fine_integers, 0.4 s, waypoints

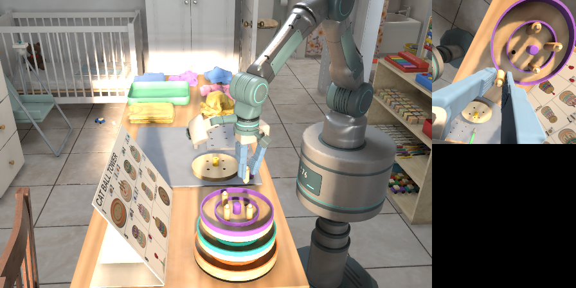R 538 207 215, 0 -2 -100, 100 1 0, 16. Base. Camera 977 1077 823, -33 -82 -47, -93 37 1
53803,20745,21501,22020,22205,-160,1616,0,0,0

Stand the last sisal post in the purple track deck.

55757,25472,18518,22019,22200,110,1227,44,29,2
